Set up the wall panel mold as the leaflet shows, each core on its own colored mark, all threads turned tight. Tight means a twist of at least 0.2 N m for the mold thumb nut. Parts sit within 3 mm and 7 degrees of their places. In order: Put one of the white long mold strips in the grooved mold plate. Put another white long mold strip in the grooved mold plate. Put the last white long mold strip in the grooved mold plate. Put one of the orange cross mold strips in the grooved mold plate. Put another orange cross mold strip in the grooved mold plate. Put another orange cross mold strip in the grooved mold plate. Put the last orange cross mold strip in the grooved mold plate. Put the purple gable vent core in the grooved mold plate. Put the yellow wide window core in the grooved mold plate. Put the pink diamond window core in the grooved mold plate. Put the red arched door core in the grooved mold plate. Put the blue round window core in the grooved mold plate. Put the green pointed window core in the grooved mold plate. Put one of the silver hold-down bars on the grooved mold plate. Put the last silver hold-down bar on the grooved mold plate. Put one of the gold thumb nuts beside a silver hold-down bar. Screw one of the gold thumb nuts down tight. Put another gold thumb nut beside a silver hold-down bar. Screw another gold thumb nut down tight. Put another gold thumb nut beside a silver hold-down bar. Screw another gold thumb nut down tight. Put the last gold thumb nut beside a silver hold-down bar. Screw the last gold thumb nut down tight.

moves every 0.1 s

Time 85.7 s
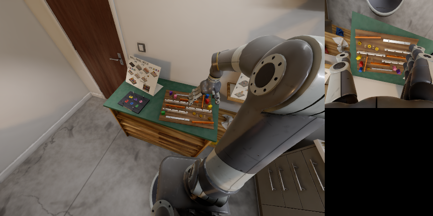C553 R572637367500600500400500509152t500408676i530590678m500590678r470590678e554526279

hold
R500497500
R500491500e500491500
R500483500e500482501
R500478500e500478500
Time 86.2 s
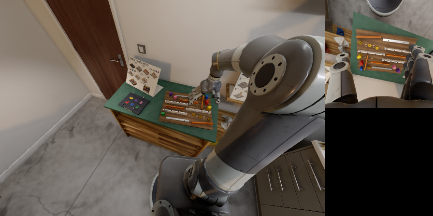C553 R572636367500600500400500509152t500408676i530590678m500590678r470590678e553527279

R500474500e499479498
R500475500e499480498
R500480500e500480500
R500481500e501480500
R500481500e500480500
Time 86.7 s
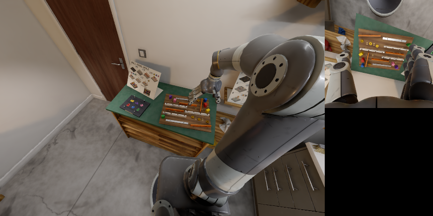C553 R572635367500600500400500509152t500408676i530590678m500590678r470590678e553527278

R500484500e500480502
R500491500e501484503
R500497500
hold
hold
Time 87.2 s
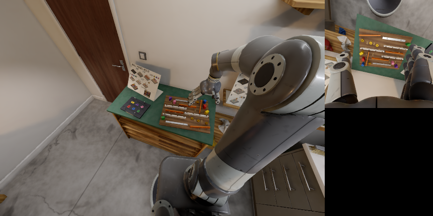C553 R572637367500600500400500509152t500408676i530590678m500590678r470590678e553526279

hold
hold
Ri500502499r500502499
Ri500511495r500511495
Ri500517491r500517491
Ri500523487r500523487
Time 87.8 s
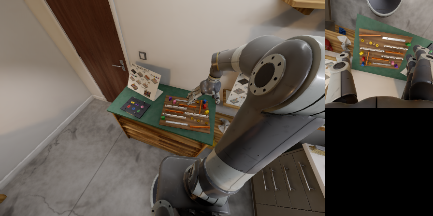C553 R572637367500600500400500509152t500408676i530602672m500590678r470602672e553526279

Ri500521487r500521487
Ri500518487r500518487
Ri500511491r500511491
hold
hold
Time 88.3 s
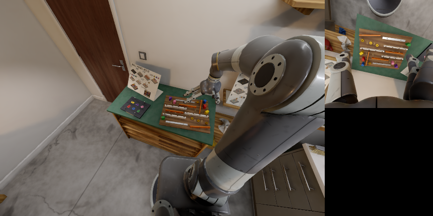C553 R572637367500600500400500509152t500407676i530624657m500590678r470624657e553526279

Rt500509500m500492500
Rt500512500m500488500
R500500500500501500500t500511500m500489500
Rt500509499m500490499
Rt500508499m500489499
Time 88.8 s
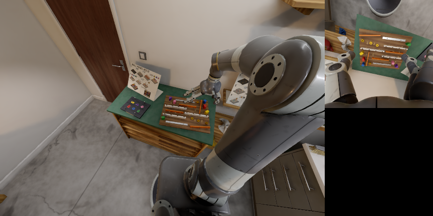C553 R572637367500600500401500510130t500421676i530625657m500575678r470625657e553526279

Rt500507500m500489500
Rt500507500m500488500
Rt500507500m500488500 B500500502
Rt500507500m500488500 B500500507
Rt500508499m500488500 B500500515
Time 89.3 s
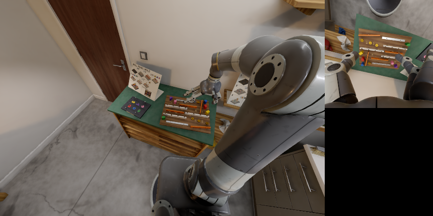C553 R572637367500600500401500510102t500431676i530625657m500557678r470625657e554526279

Rt500508499m500488500 B500500524
R499500500t500509500m500488500 B500500533
Rt500509500m500488500 B500500541
Rt500510500m500488500 B500500548
Rt500510500m500488500 B500500554
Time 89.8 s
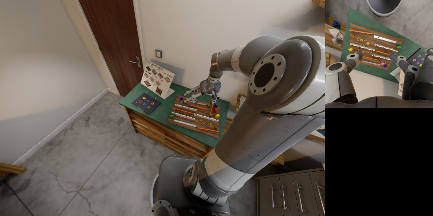C553 R572637367500600500401500510072t500444676i530625657m500539678r470625657e554526279

R499500500t500510500m500488500 B500500560
R499500500500499500500t500512500m500495500 B500500566
Rt500512500m500495500 B500500571
Rt500512500m500497500 B500500574
Rt500512500m500497500 B500500577
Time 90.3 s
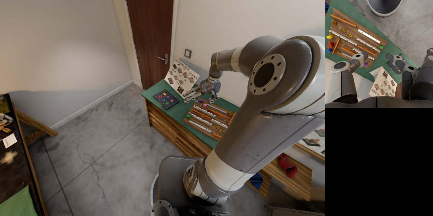C553 R572637367500600500400500509046t500459676i530625657m500529678r470625657e555526279

Rt500512500 B500500579
Rt500504499i500499501m500492498r500499501 B500500581
Rt500502500i500501500m500499500r500501500 B500500581
Rt500504499i500500501m500496499r500500501 B500500580
Rt500511497i500495504m500488496r500495504 B500500578
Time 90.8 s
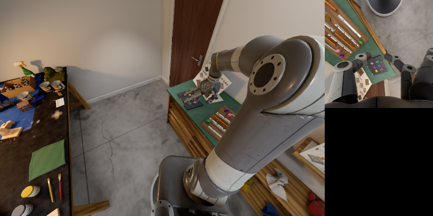C553 R572637367500600500400500509033t500468676i530624657m500524677r470624657e555526279

Rt500501500i500499500m500502500r500499500 B500500576
Rt500501501i500502499m500506502r500502499 B500500572
Rm500509503 B500500568
B500500563
B500500557
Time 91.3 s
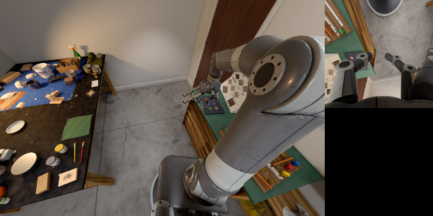C553 R572637367500600500400500509033t500470676i530625657m500527678r470625657e554526279

B500500550
B500500544
B500500536
R501500500 B500500528
B500500519
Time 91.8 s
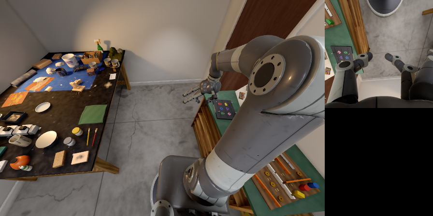C553 R572637367500600500400500509033t500470676i530625657m500527678r470625657e554526279

B500500511
R501499500500501500500 B502500502
B509500489
R501500500 B520500475
R502502502 B532499461
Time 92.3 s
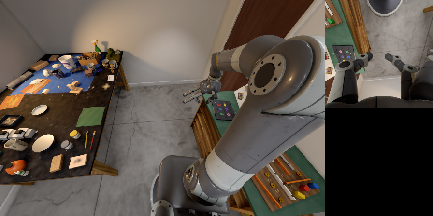C553 R572636367500600500401500510033t500470676i530625657m500527678r470625657e553526278

R502502503 B542498448
B550497439
B555497434
R501500500 B559496431
R501500500 B560496428
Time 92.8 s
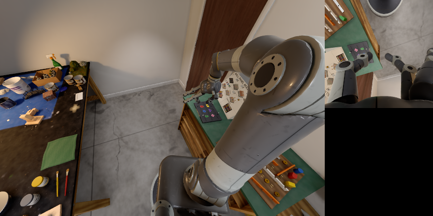C553 R572637367500600500401500510033t500470676i530625657m500527678r470625657e553526276

B558496432
B553497437
B546497445
B538498455
B528499469
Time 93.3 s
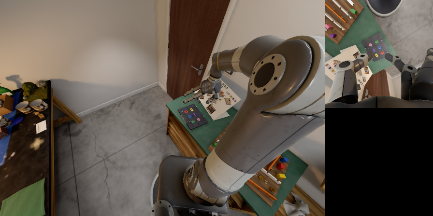C553 R572637366500600499401500510033t500470676i530625657m500527678r470625657e553526277

B516499482
R498499498 B505499491
B500499491
B500499482
B500499471
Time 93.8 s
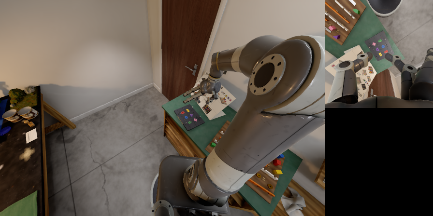C553 R572637367500600500401500510033t500470676i530625657m500527678r470625657e553526279

B500499462
B500499453
R501499499 B499499445
B499499438
B500499432
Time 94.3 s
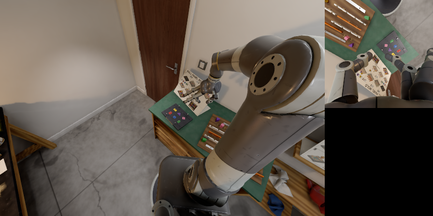C553 R572637367500600500401500510033t500470676i530625657m500527678r470625657e553526279

B500499427
B500499424
R500500499 B500499422
B499499423
B499499423
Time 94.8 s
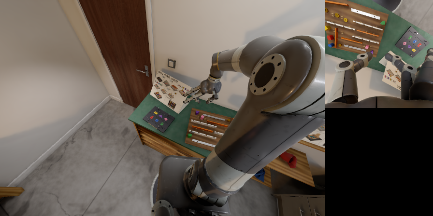C553 R572637366500600500401500510033t500470676i530625657m500527678r470625657e552526279

B499499424
B500499428
B500499434
B499499441
B499499448
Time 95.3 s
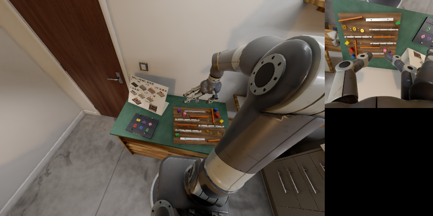C553 R572637366500600500401500510033t500470676i530625657m500527678r470625657e553526279

B499499455
B499499464
R499500500 B499499474
B500499484
R498500500
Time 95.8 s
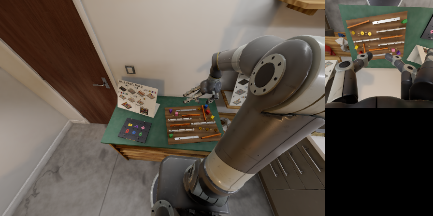C553 R572637366500600500401500510033t500470676i530625657m500527678r470625657e553526279

R499500501
hold
hold
hold
hold
B500500500
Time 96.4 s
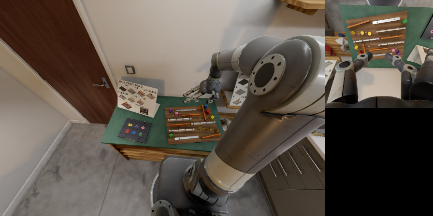C553 R572637367500600500401500510033t500470676i530625657m500527678r470625657e553526279

R500501499499499500500
R500505498498498500500
R499511497497496499500
R499516495496493499500
R499519492494491499500e508504512
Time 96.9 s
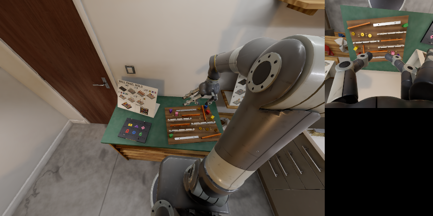C553 R572641365501600495400501504033t500470676i530625657m500527678r470625657e554526282

R499523490493489498500e511506514
R498527489492487498500e513507517
R497528488491484499500e514509519
R496530487490483500500e516511521
R495531486490481501500e519513521
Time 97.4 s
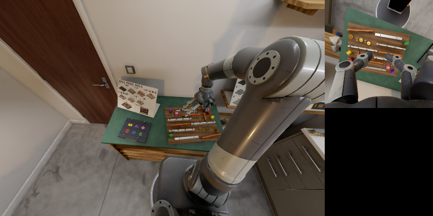C553 R570656358507598480403502476033t500470676i530625657m500527678r470625657e562531292

R495531486490479502500e521514521
R493530486491479503500e523515520
R491530486492478504500e526517519
R490528488493477505500e527518517
R489525491494476507500e528520515
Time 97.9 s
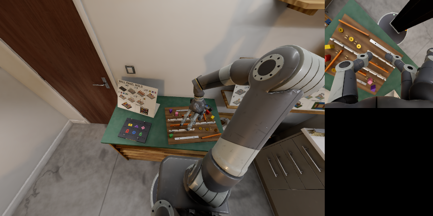C553 R566673350512594468422489439033t500470676i530625657m500527678r470625657e575540303

R487523493496476508500e530521513
R486520495498477508500e531522510
R485517498499478508500e530522508
R485514500501479508500e529523505
R484510503503480509500e529522502
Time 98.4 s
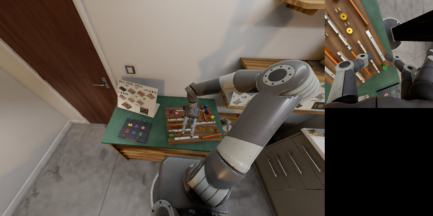C553 R559683348512594469459477412033t500470676i530625657m500527678r470625657e592552308

R484507506504481509500e528522501
R485505507505483508500e526522500
R486502508505485507500e524521498
R488499509506487506500e521519497
R489498509506489506500e519516496
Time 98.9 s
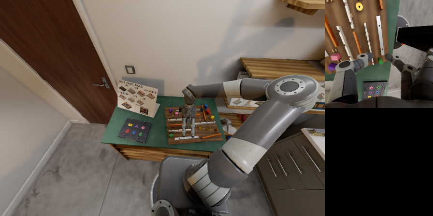C553 R550685353506598481492482402033t500470676i530625657m500527678r470625657e605564308

R491497509505490505500e516514496
R493497508505492504500e513512496
R494497507504495503500e510510497
R496498505503496502500e507507498
R498499502
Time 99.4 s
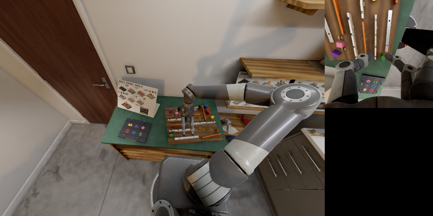C553 R546684357501599490507490401033t500470676i530625657m500527678r470625657e612570307

R499499501501499501500
hold
hold
R501511499
R501523499
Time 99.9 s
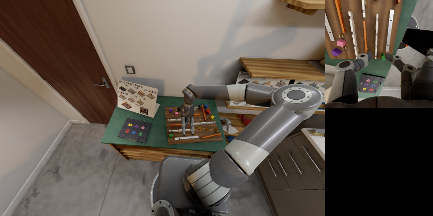C553 R546685358501600491508491401033t500470676i530625657m500527678r470625657e612571307

R501535499e502520515
R501544499500501500500e503527518
R501546499e501528518
R502543499e501526515
R501532499e501521511
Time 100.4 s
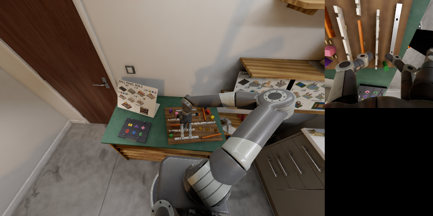C553 R547708357501599490507490401033t500470676i530625657m500527678r470625657e613584316

R500521500
R501511500
hold
hold
hold
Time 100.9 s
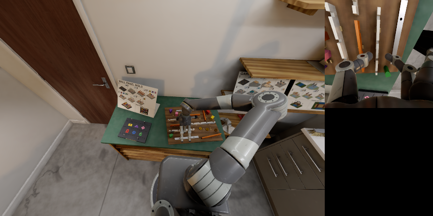C553 R547714357500600490507490401033t500470676i530625657m500527678r470625657e613588318

hold
R500508501t500504500m500496500
R500516501t500505500m500495500
R500518501t500505500m500495500
R500515500t500505500m500495500
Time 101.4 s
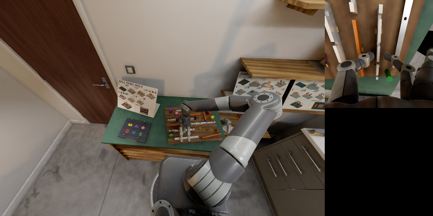C553 R547720357500600490507490401024t500475676i530625657m500523678r470625657e613592320

R500511500t500505500m500495500e500510504
R500508500t500505500m500495500e501508502
Rt500505500m500495500
R500501500500499500500t500505500m500495500
R500500500500500500500t500505500m500495500
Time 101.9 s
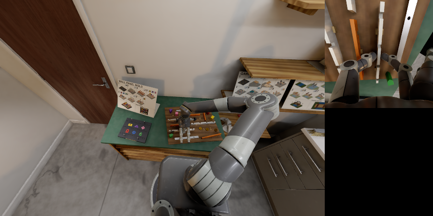C553 R547723357501600490508490401010t500482676i530625657m500515678r470625657e613595321

R500500500t500505500m500494500
Rt500505500m500494500
Rt500501500m500499500
Rt500508496i500497503m500487493r500497503
R500499500t500516492i500493506m500474486r500493506
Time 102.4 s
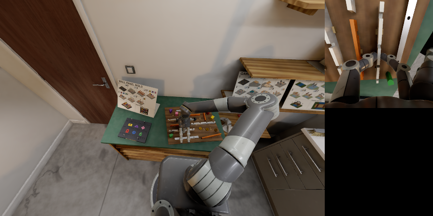C553 R547723357500600490507490401003t500485676i530624658m500511678r470624658e613595321

R500492500t500523488i500493506m500466480r500493506
R498484500i500492506r500492506
R491475501i500492506r500492506e497485497
R482469503i500492506m500467481r500492506e493484500
R469476505i500492505r500492505e483491512
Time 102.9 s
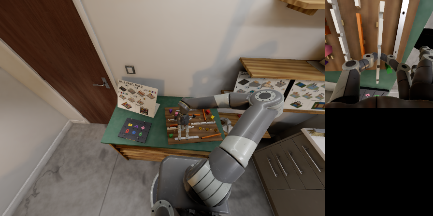C553 R541712359500600491507491401001t500486675i530612667m500511677r470612667e611588320

R456487508500502500500i500492505r500492505e475500523
R449494510500504500500i500492505r500492505e469507529
R449498509500504500500i500492505r500492505e468510529
R449500509500505500500e467512528
R450500508500506500500e466511525
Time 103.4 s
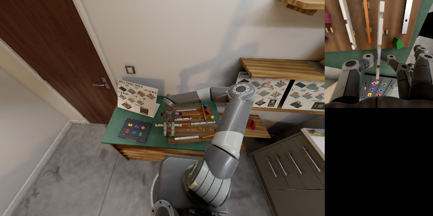C553 R514710363500600490499490401001t500486675i530601674m500511677r470601674e595592335

R450500509500506500500e464511523
R449500509500506501500e464512521
R449499509501506501500e463512519
R450499508501506500500e461511517
R450500508500506500500e459511515
